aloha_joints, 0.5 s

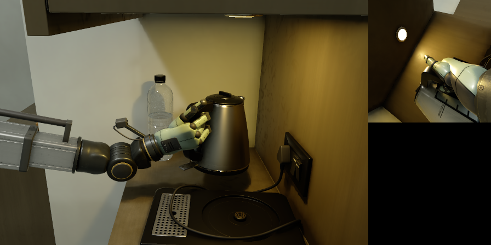R joints 76 74 71 71 12 41 83, 224 -706 213, 66 -65 37, -74 -65 17, 0, tips 64 96 80, 22 43 80, 6 29 58, -11 36 63. Torso joints 665. Camera -517 -638 441, 94 -2 -33, -2 -100 1
[1.331, 1.292, 0.071, 0.071, 0.208, 0.708, 1.449, 0.00, 0.064, 0.096, 0.080, 0.022, 0.043, 0.080, 0.006, 0.029, 0.058, -0.011, 0.036, 0.063, 0.665]

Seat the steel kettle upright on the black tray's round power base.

[1.415, 1.256, 0.071, 0.071, 0.408, 0.807, 1.249, 0.00, 0.063, 0.096, 0.080, 0.022, 0.042, 0.074, 0.006, 0.032, 0.058, -0.011, 0.038, 0.058, 0.666]
